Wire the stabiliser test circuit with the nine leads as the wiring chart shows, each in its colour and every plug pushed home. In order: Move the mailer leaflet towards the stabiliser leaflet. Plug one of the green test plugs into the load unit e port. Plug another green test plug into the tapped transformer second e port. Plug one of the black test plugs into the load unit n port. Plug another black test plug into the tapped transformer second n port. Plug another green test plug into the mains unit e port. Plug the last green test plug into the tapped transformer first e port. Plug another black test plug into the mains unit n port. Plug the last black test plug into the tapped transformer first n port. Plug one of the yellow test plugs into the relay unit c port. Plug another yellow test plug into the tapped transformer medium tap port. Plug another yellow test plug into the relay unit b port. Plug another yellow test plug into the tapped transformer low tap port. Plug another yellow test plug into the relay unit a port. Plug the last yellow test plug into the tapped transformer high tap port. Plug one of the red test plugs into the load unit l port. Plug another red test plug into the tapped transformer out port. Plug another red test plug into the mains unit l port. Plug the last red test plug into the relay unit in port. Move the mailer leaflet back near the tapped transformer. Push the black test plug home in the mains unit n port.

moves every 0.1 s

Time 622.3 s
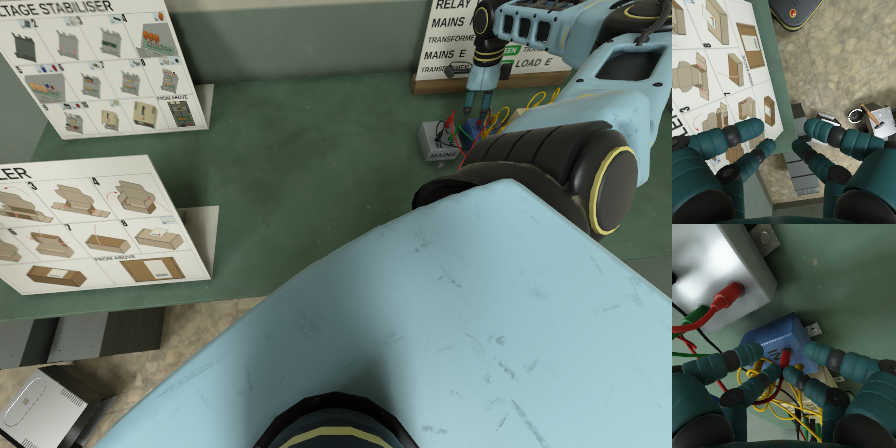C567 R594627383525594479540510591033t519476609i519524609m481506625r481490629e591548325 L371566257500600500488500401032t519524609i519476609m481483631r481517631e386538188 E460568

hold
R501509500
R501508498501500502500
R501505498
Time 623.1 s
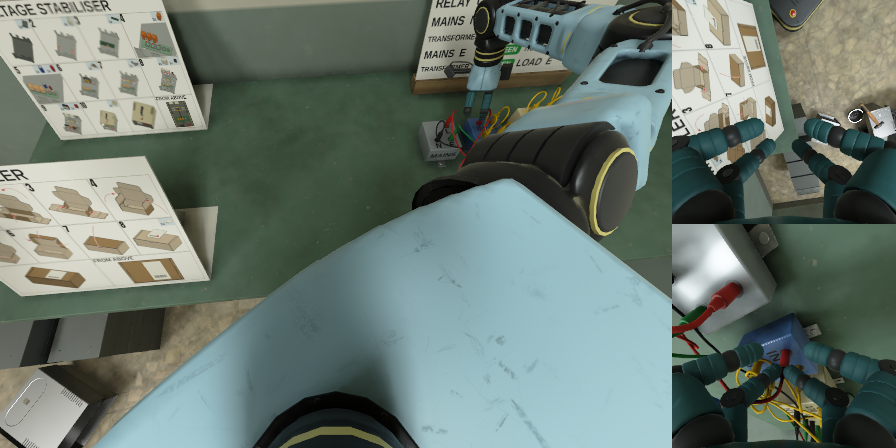C567 R593628382524595479540510591033t519476609i519524609m481507627r481490630e592550323 L371565257500600500488500401032t519524609i519476609m481483631r481517631e385538187 E460568

hold
hold
hold
Rm500510500r500491499
Rm500508499r500493498
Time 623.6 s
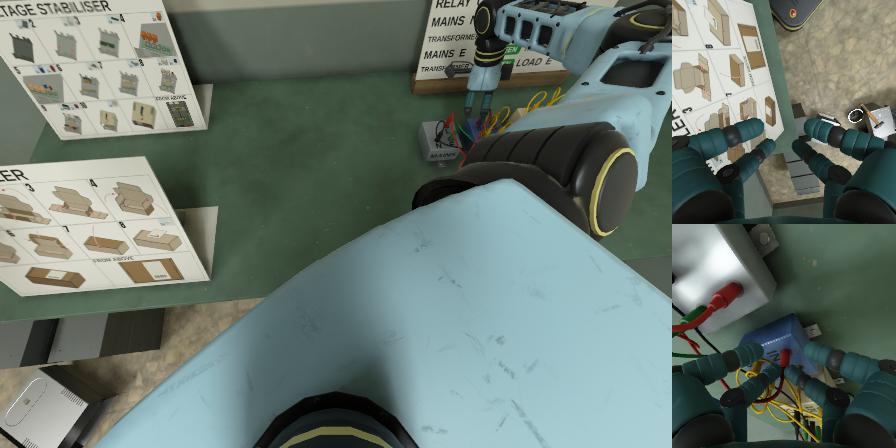C567 R593628382524595479540510591033t519476609i519524609m481509626r481488629e592550322 L371565257500600500488500401032t519524609i519476609m481483631r481517631e385538187 E460568

Rm500507498r500493498
Rm500509499r500493499
Rm500506503r500497502
Rm500501503r500499503
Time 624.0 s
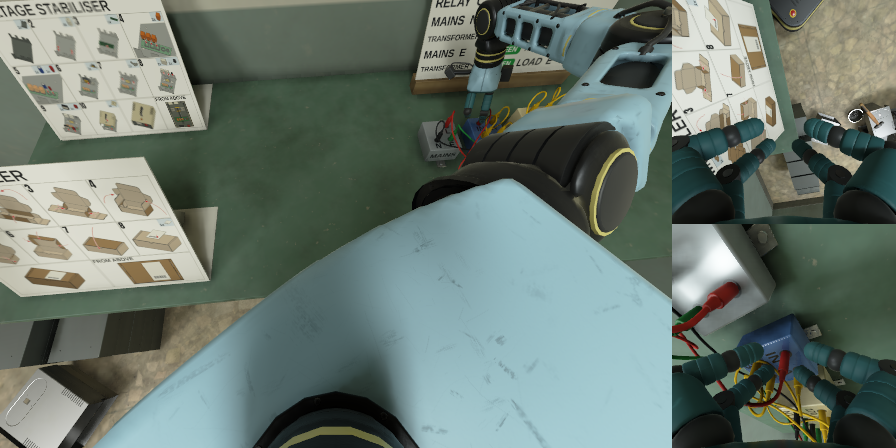C568 R593628382523595479540510591033t519476609i519524609m481519627r481481629e592551322 L371565256500600500488500401032t519524609i519476609m481483631r481517631e385538186 E460568

Rm500496503r500501503
Rm500497503
Rm500500503r500501501
hold
Rm500501501
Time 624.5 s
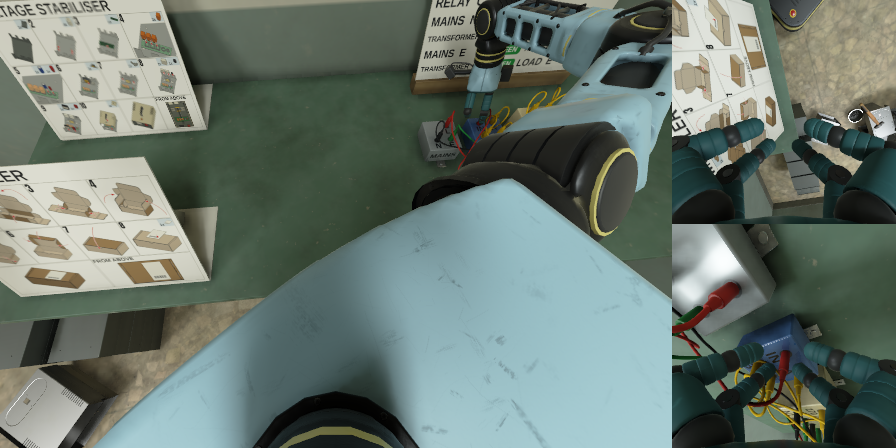C568 R593628382523595479540510591033t519476609i519524609m481517631r481483631e592551322 L371565257500600500488500401032t519524609i519476609m481483631r481517631e385538186 E460568

hold
hold
R497480500500496501500
R492461503501492501500
R482445510502485502500
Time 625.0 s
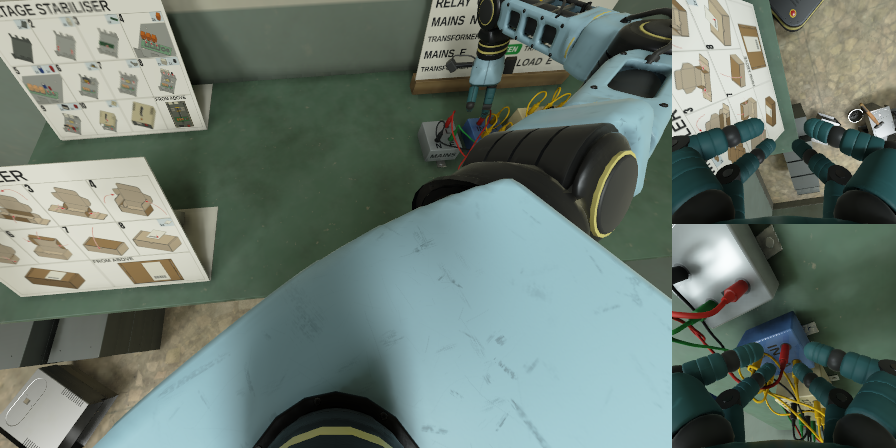C568 R592622383523595481535510593033t519476609i519524609m481517631r481483631e593552320 L371565256500600500488500401032t519524609i519476609m481483631r481517631e385538186 E460568

R470439517502479502500
R457444526502474503500
R446453532502470504500
R438460532502466505500
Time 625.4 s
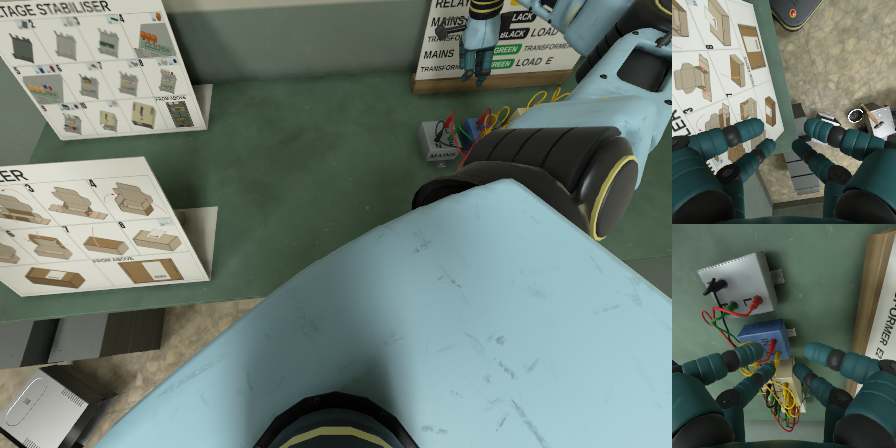C568 R581607390524596489512509599033t519476609i519524609m481517631r481483631e590548323 L371565257500600500488500401032t519524609i519476609m481483631r481517631e385538187 E460568

R435464526502463506500
R433463517501461507500
R432462508501460507500
R432461501500459508500
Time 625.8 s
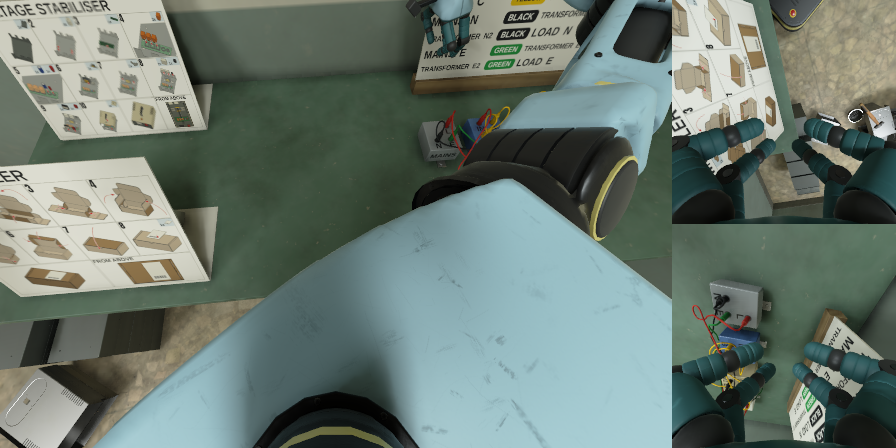C568 R558594397520598500466507594033t519476609i519524609m481517631r481483631e584537329 L371565256500600500488500401032t519524609i519476609m481483631r481517631e385538186 E460568

R432461495499458508500e485481507
R433460490498458507500e484482507
R434460486498458507500
R435461481497458507500
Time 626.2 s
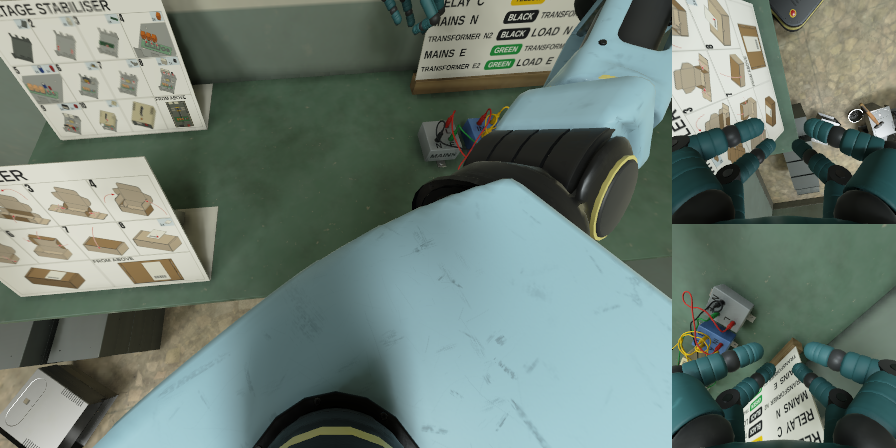C568 R537582395511599506428504569033t519476609i519524609m481517631r481483631e579531331 L371565256500600500488500401032t519524609i519476609m481483631r481517631e385538186 E460568

R436462476496459506500
R436465470495461506500
R437467463495463505500
R440473453495467504500
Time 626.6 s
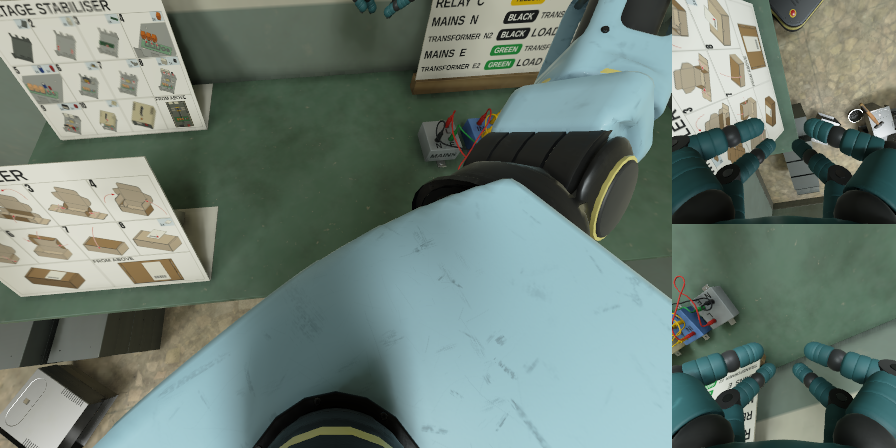C568 R516571386504600504406502533033t519476609i519524609m481517631r481483631e573524333 L371565256500600500488500401032t519524609i519476609m481483631r481517631e385538186 E460568

R443477445496472503500
R448482440496476503500
R454485442496480502500e485488502
R468490456497486502500
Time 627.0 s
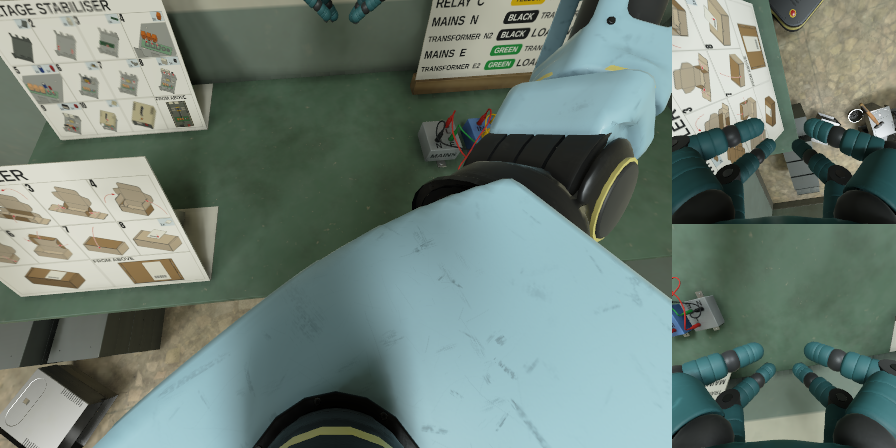C568 R500565368501600502400501508033t519476609i519524609m481517631r481483631e569519333 L371565256500600500488500401032t519524609i519476609m481483631r481517631e385538186 E460568

hold
hold
hold
hold
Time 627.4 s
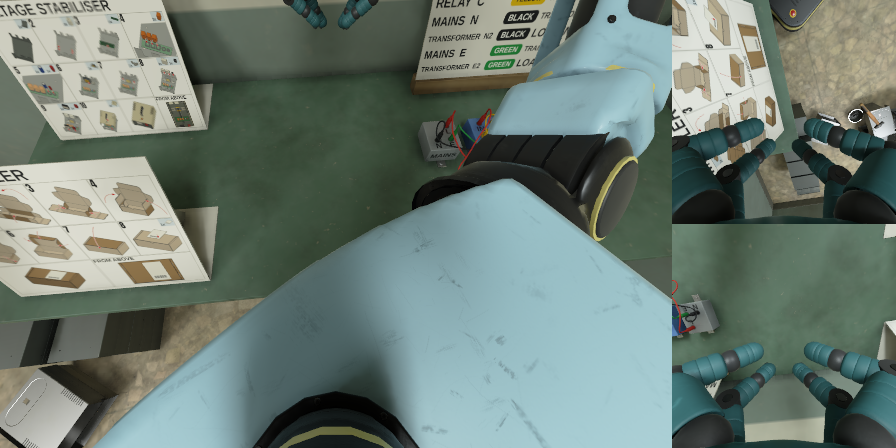C568 R497564364500600500400500503033t519476609i519524609m481517631r481483631e567518333 L371565256500600500488500401032t519524609i519476609m481483631r481517631e385538186 E460568

hold
hold
Lt500505507i500495507m500493502r500507502
Lt500517517i500482517m500477504r500523504
Lt500531520i500467521m500461502r500539502
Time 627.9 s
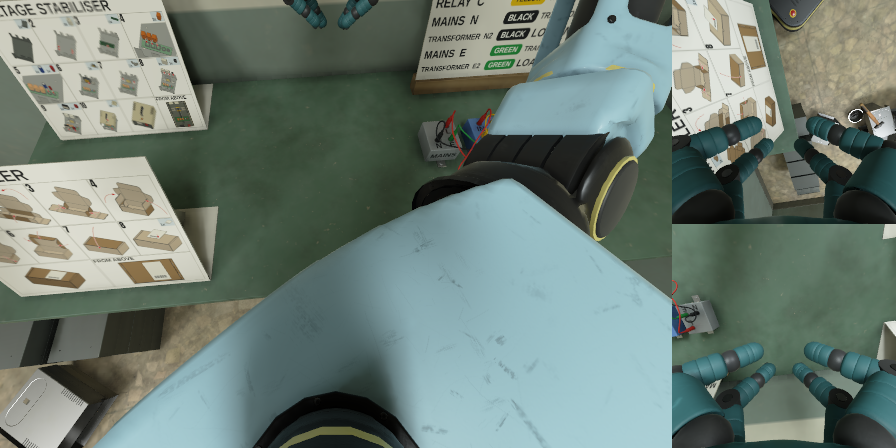C568 R497564364500600500400500503033t519476609i519524609m481517631r481483631e567519333 L371565256500600500488500401042t519529617i519471615m481477633r481522633e385538186 E460568

Lt500535515i500467517m500457499r500543499
Lt500524507i500473508m500468496
Li500485501r500518496
Lt500505499
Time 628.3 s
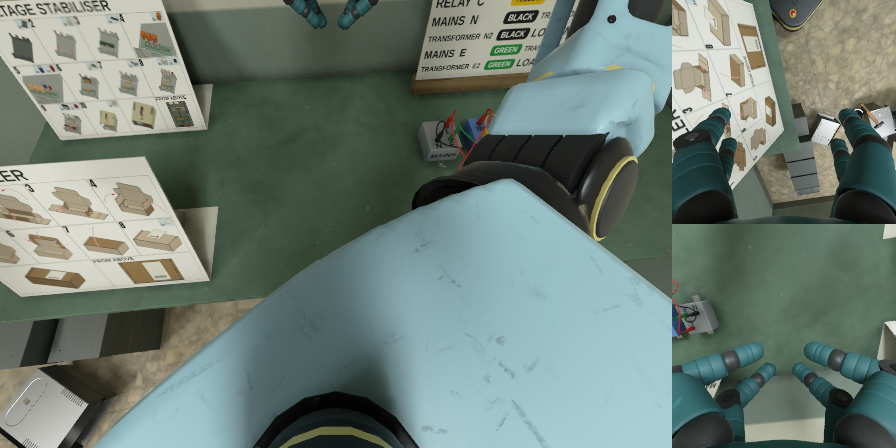C568 R497564364500600500400500503033t519476609i519524609m481517631r481483631e567519333 L371565256500600500488500401108t519563632i519438632m481439633r481561633e385538186 E460568

hold
Lt500502499
B501502493
B502506481
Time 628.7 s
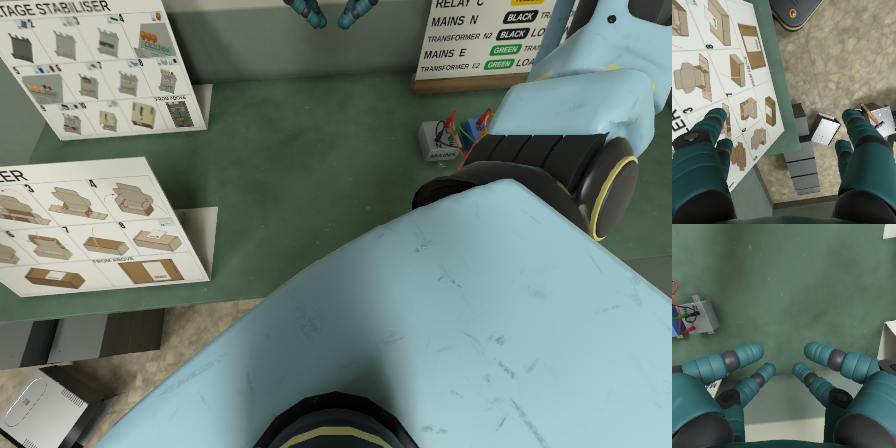C568 R497564364500600500400500503033t519476609i519524609m481517631r481483631e567519333 L371565256500600500488500401112t519566631i519434631m481434631r481566631e385538186 E460568

B504511467
B505515455
B506518444
B508521436
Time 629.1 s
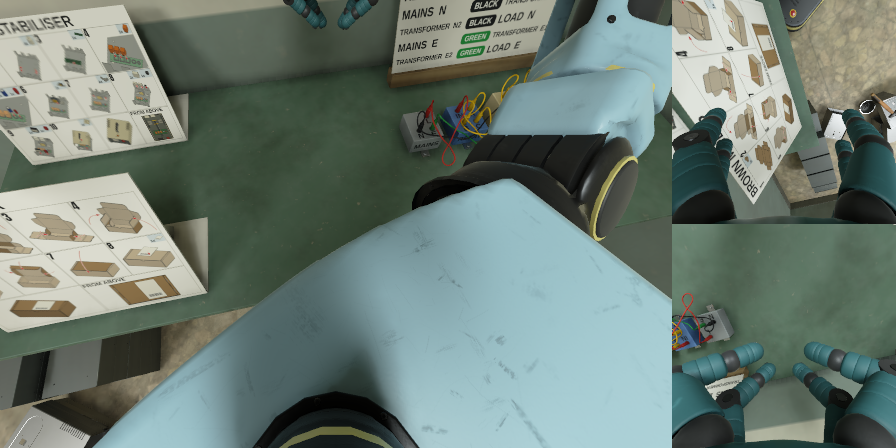C568 R497565364500600500400500503033t519476609i519524609m481517631r481483631e567519333 L371565256500600500488500401112t519566631i519434631m481434631r481566631e385538186 E460568

B509523429
B509524425
B509524425
B509524427
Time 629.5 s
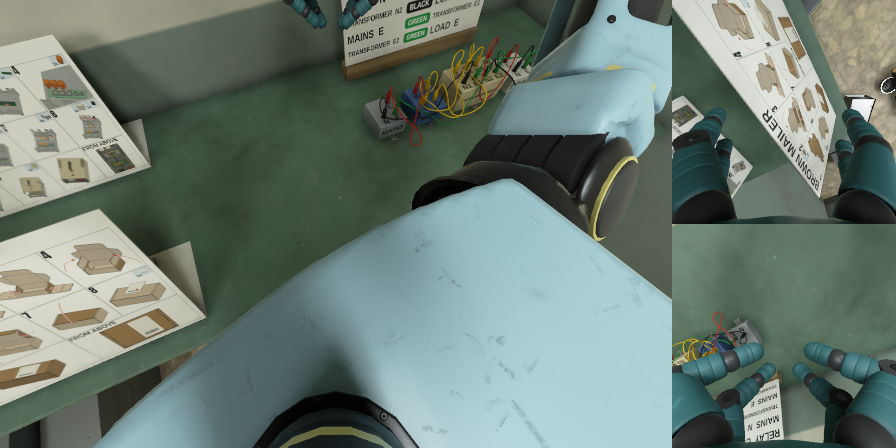C568 R497564364500600500400500503033t519476609i519524609m481517631r481483631e567519333 L371565256500600500488500401112t519566631i519434631m481434631r481566631e385538186 E460568

B509523431
B508520437
B507517446
B505514458
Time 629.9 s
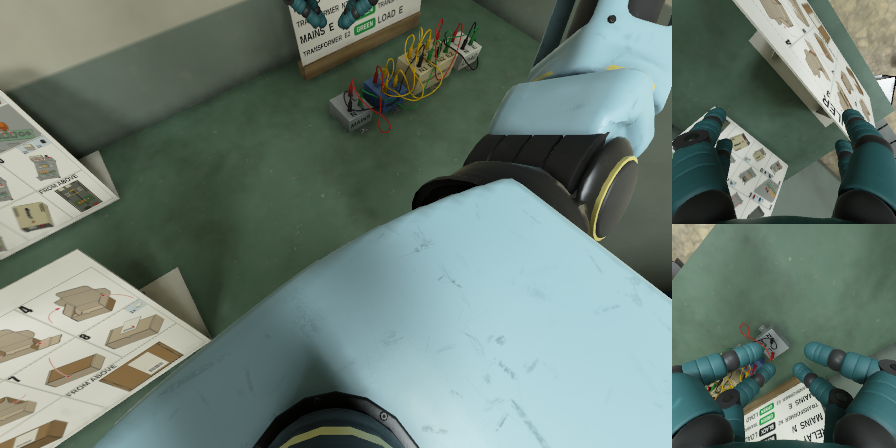C568 R497564364500600500400500503033t519476609i519524609m481517631r481483631e568519333 L371566256500600500488500401112t519566631i519434631m481434631r481566631e386538187 E460568

B503510470
B501505484
hold
hold
